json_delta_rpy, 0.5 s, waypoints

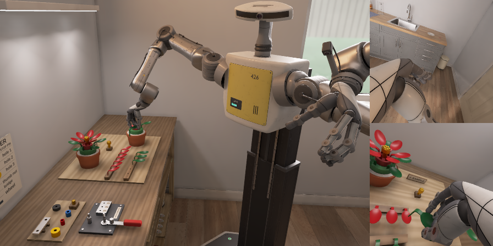R 328 -580 196, -3 2 -100, 32 -95 -3, 16, tips 15 31 135, 26 77 136, 6 48 125, -12 67 132. L 456 451 547, 68 -37 -63, -37 -92 13, 104, tips 9 10 133, 25 -112 135, 6 -113 135, -11 -113 131. Base. Camera 986 729 785, -56 -74 -37, -80 60 2

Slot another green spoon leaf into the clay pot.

{"right": {"position": {"x": -63.0, "y": -122.2, "z": 11.3}, "rotation": {"roll": 0.3, "pitch": 1.0, "yaw": 34.6}, "grip": 0.01, "thumb": {"thumb_x": 0.8, "thumb_y": 5.8, "thumb_z": -1.0}, "index": {"index_x": -0.3, "index_y": -2.8, "index_z": -0.4}, "middle": {"middle_x": 0.3, "middle_y": -0.2, "middle_z": -0.2}, "ring": {"ring_x": 0.1, "ring_y": -1.7, "ring_z": -0.7}}, "base": {"forward": -0.1, "left": 0.1, "turn_left": 0.0}}
